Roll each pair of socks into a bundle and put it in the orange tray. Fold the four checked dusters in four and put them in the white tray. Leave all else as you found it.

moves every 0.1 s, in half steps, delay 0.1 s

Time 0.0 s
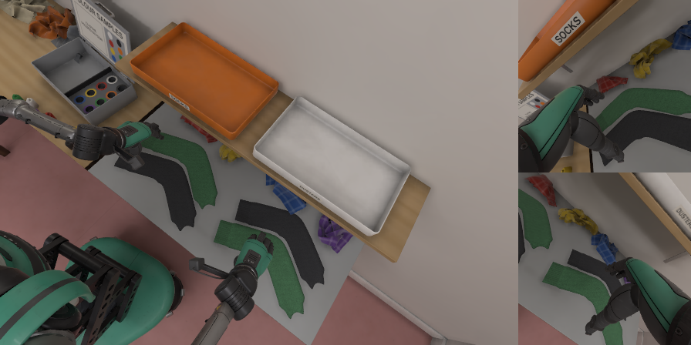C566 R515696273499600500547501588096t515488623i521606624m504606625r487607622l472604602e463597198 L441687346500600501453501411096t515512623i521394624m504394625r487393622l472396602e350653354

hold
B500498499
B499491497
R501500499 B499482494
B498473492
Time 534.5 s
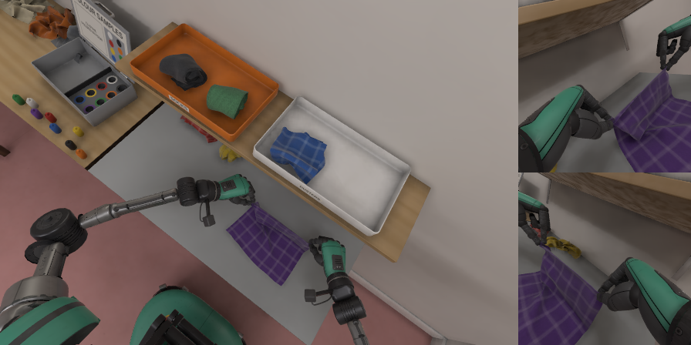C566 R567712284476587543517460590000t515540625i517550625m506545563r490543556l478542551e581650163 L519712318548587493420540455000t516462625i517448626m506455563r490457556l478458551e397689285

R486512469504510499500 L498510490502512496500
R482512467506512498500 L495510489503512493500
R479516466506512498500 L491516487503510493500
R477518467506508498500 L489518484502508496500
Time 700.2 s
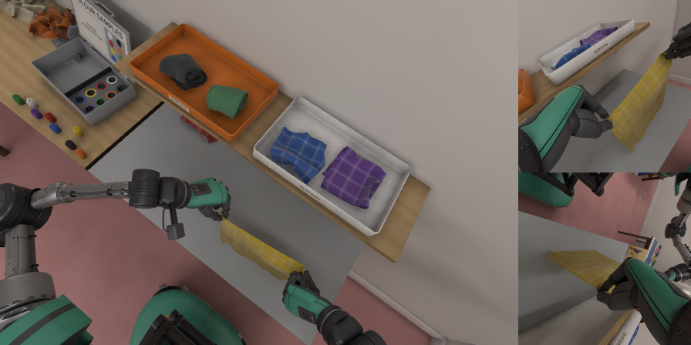C566 R547670258524565572407538496000t515540625i517551625m506545563r490543556l478542551e581651152 L498669295524595479414511450000t515461625i517448626m506455563r490457556l478458551e387661293

hold
L499500498
hold
hold
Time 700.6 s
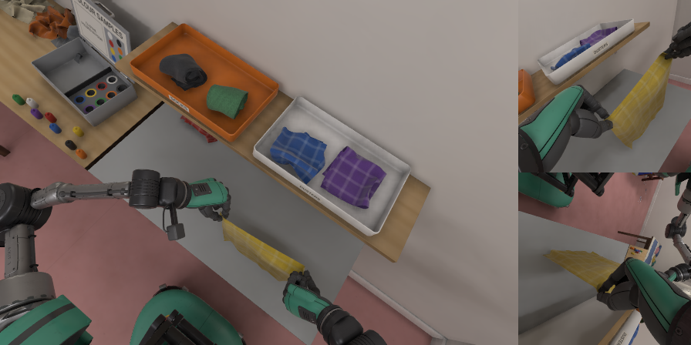C566 R547669258524565572407538496000t515540625i517551625m506545563r490543556l478542551e580650151 L498669294524595478414511450000t515461625i517448626m506455563r490457556l478458551e387661293

hold
hold
hold
hold
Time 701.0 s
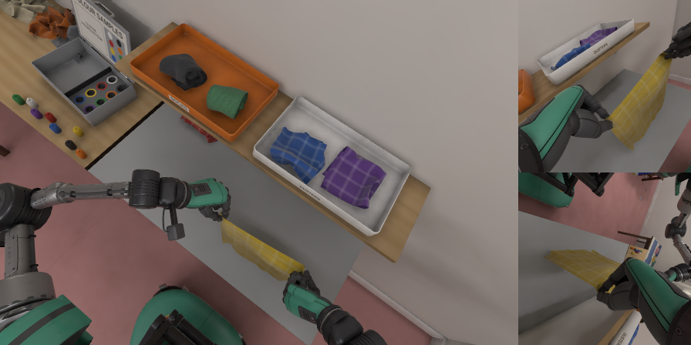C566 R547669258523565572407538496000t515540625i517551625m506545563r490543556l478542551e580650151 L498669294524595478414511450000t515461625i517448626m506455563r490457556l478458551e387661293

hold
hold
hold
hold
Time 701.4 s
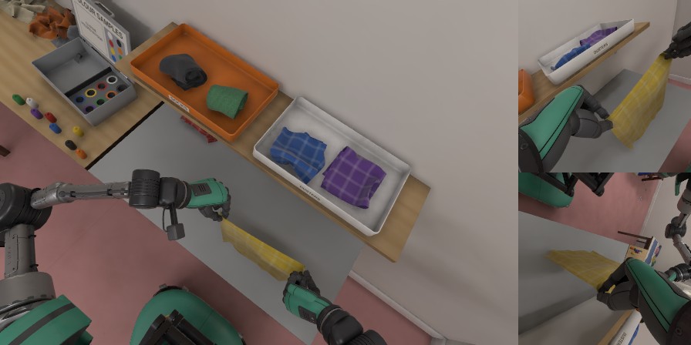C566 R547669258523565572407538496000t515540625i517551625m506545563r490543556l478542551e580650151 L498669294524595478414511450000t515461625i517448626m506455563r490457556l478458551e387661293

hold
hold
hold
hold
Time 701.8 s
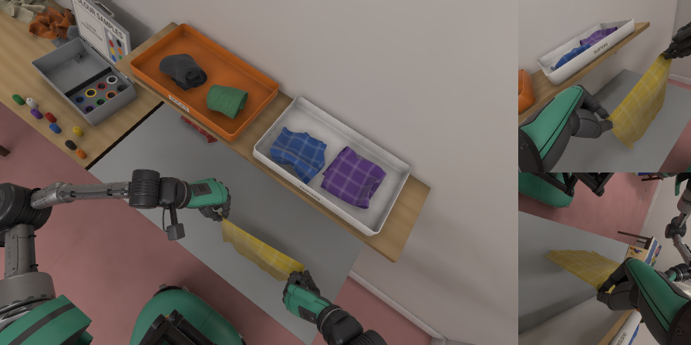C566 R547669258523565572407538496000t515540625i517551625m506545563r490543556l478542551e580650151 L498669294524595478414511450000t515461625i517448626m506455563r490457556l478458551e387661293

hold
hold
hold
hold
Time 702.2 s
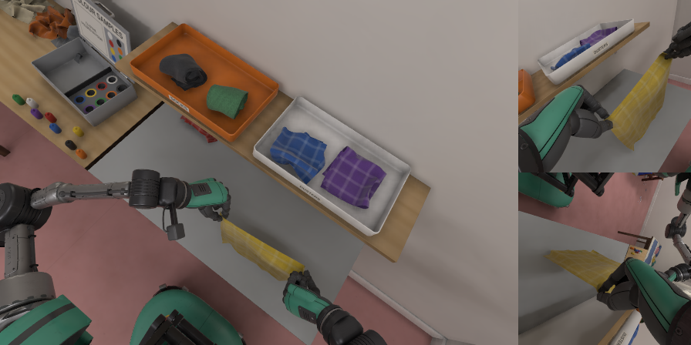C566 R547669258523565572407538496000t515540625i517551625m506545563r490543556l478542551e580650151 L498669294524595478414511450000t515461625i517448626m506455563r490457556l478458551e387661293

hold
hold
hold
hold
R499510498 L498508497
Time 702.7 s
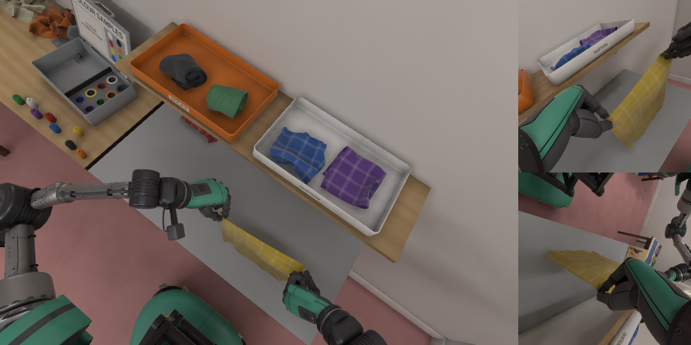C566 R547669258523565572407538496000t515540625i517551625m506545563r490543556l478542551e580650151 L498669294524595478414511450000t515461625i517448626m506455563r490457556l478458551e387661293

R497522495503502500500 L497520495500500497500
R497530495 L495530493502500496500
R498534494 L495534493502500496500
R504536502 L501534502502500496500
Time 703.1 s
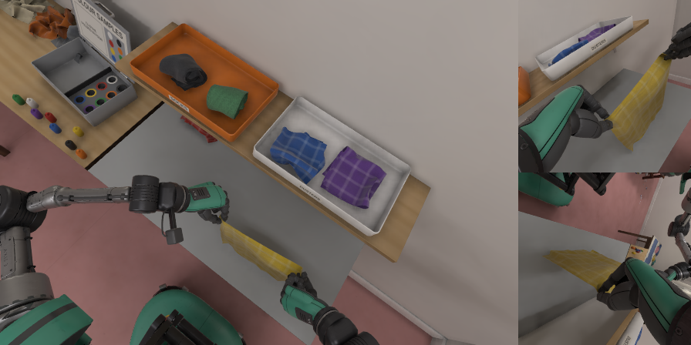C566 R546674258524564573407538498000t515540625i517551625m506545563r490543556l478542551e580651149 L498674293526594479414513450000t515461625i517448626m506455563r490457556l478458551e384661291

R509532513 L509532513504500495500
R515526521 L515526521503500493500
R519518528 L518518526504500492500
R522514531 L519514531504500492500e509506503
